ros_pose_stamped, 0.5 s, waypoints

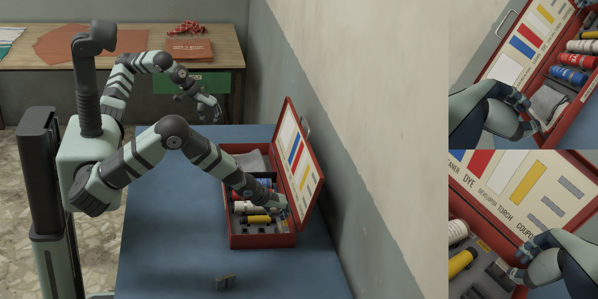R 614 -103 102, 10 25 -96, 99 7 12, 18, tips 13 24 104, 18 54 105, 3 54 105, -11 55 102. L 425 299 225, 9 -2 -100, -98 17 -9, 23, tips 13 -21 104, 18 -57 105, 3 -57 105, -11 -57 103. Base. Camera 316 -1406 1132, 8 85 -52, 100 -8 3
right_pose: {position: {x: 0.6143, y: -0.1030, z: 0.1025}, orientation: {x: -0.671, y: -0.729, z: -0.127, w: 0.047}}
right_gripper: {position: 0.0177}
right_thumb: {thumb_x: 0.0126, thumb_y: 0.0239, thumb_z: 0.1044}
right_index: {index_x: 0.0179, index_y: 0.0544, index_z: 0.1052}
right_middle: {middle_x: 0.0030, middle_y: 0.0540, middle_z: 0.1049}
right_ring: {ring_x: -0.0108, ring_y: 0.0547, ring_z: 0.1021}
left_pose: {position: {x: 0.4254, y: 0.2990, z: 0.2247}, orientation: {x: -0.642, y: 0.765, z: -0.036, w: 0.029}}
left_gripper: {position: 0.0229}
left_thumb: {thumb_x: 0.0125, thumb_y: -0.0215, thumb_z: 0.1042}
left_index: {index_x: 0.0175, index_y: -0.0567, index_z: 0.1053}
left_middle: {middle_x: 0.0034, middle_y: -0.0572, middle_z: 0.1053}
left_ring: {ring_x: -0.0107, ring_y: -0.0575, ring_z: 0.1026}
base: {forward: 0.0000, left: 0.0000, turn_left: 0.000}

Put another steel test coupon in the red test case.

right_pose: {position: {x: 0.6076, y: -0.1057, z: 0.1140}, orientation: {x: -0.671, y: -0.729, z: -0.126, w: 0.048}}
right_gripper: {position: 0.0176}
right_thumb: {thumb_x: 0.0125, thumb_y: 0.0241, thumb_z: 0.1045}
right_index: {index_x: 0.0180, index_y: 0.0545, index_z: 0.1052}
right_ring: {ring_x: -0.0108, ring_y: 0.0547, ring_z: 0.1020}
left_pose: {position: {x: 0.4255, y: 0.2989, z: 0.2247}, orientation: {x: -0.642, y: 0.765, z: -0.036, w: 0.030}}
left_thumb: {thumb_x: 0.0125, thumb_y: -0.0216, thumb_z: 0.1042}
left_index: {index_x: 0.0177, index_y: -0.0575, index_z: 0.1054}
left_middle: {middle_x: 0.0033, middle_y: -0.0571, middle_z: 0.1053}
base: {forward: -0.0002, left: 0.0000, turn_left: 0.000}
